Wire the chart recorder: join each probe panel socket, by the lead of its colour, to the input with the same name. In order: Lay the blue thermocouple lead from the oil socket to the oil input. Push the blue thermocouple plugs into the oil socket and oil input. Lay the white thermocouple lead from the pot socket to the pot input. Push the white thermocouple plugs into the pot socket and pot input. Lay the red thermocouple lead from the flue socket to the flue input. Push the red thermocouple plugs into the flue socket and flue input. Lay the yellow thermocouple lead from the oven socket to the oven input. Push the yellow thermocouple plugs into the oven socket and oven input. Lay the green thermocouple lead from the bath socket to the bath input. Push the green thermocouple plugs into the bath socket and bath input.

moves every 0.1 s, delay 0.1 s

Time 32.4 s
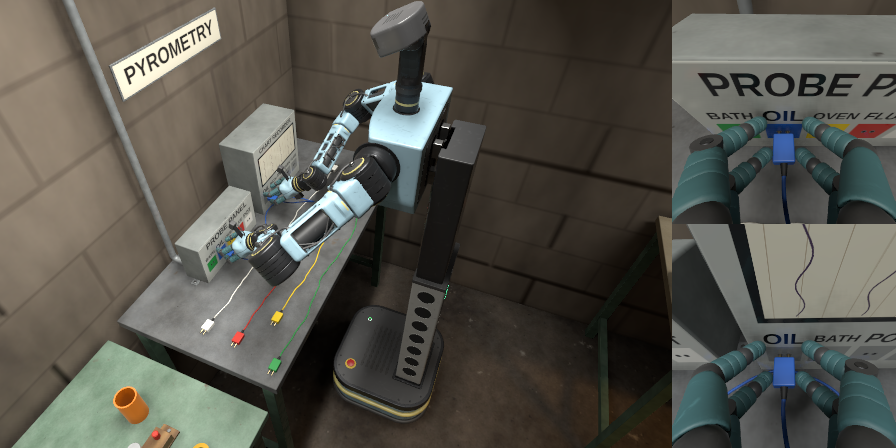C544 R436762561425558531539501592037t519473631i519526631m481520631r481480631e517691596 L406762492425557533540500592035t519526631i519475631m481480630r481520630e462686413

R514503495m500505500r500494500 L514503494i500499500m500495500r500505500
R514503495 L515503494m500495500
R510502497m500504500r500495500 L510502496m500495500r500505500
hold
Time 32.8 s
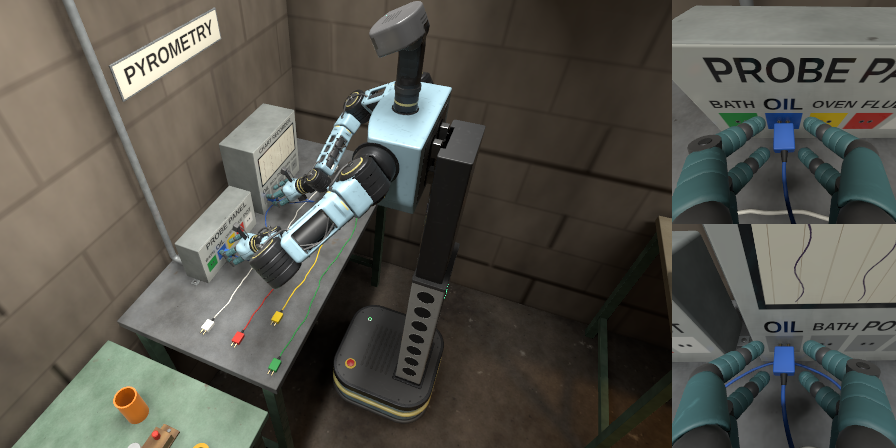C544 R440763560424557531539501592038t519473631i519527631m481525631r481475631e519692597 L410763490425557533540500592037t519527631i519473631m481476630r481524630e464686411

hold
hold
hold
L502499500
